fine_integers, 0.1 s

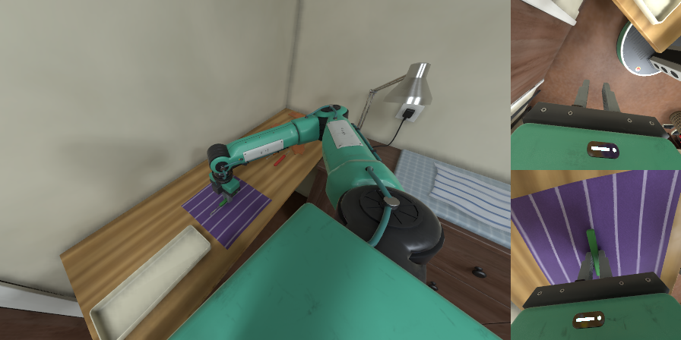R 477 -251 837, 0 -1 -100, -99 -12 0, 12. L 352 377 961, -1 0 -100, -81 -58 1, 26. Base. Head -43 45. Camera 113 -55 1392, 51 -49 -71, -69 -73 0
47725,-25076,83678,23452,-20794,103,1205,35177,37682,96131,27925,-14338,-103,2571,0,0,0,-7578,7840

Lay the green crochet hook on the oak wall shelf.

47691,-25088,83616,23489,-20830,118,2705,35142,37647,96152,27926,-14341,-101,2571,8,-9,6,-7560,7842
